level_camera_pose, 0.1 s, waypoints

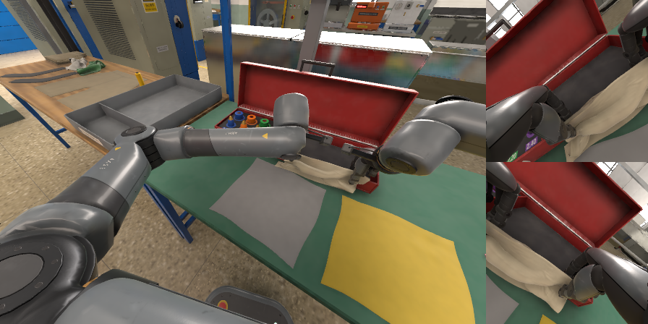R 328 376 304, -1 100 -1, 51 1 86, 5, tips 16 36 125, 24 58 126, 6 58 126, -13 41 62. L 172 375 400, 0 100 -1, -50 -1 -86, 5, tips 16 -33 125, 24 -55 126, 6 -55 126, -13 -41 62. Base. Head 14 46. Camera 418, 0 72 70, 100 0 0
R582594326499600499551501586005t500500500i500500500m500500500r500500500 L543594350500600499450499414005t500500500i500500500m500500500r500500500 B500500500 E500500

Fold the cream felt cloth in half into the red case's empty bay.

R582592326499600500551501586000t501511497i499495499m500495498r500499501 L543591350500600499449499414000t501491498i499508498m500506497r500501501 E502499
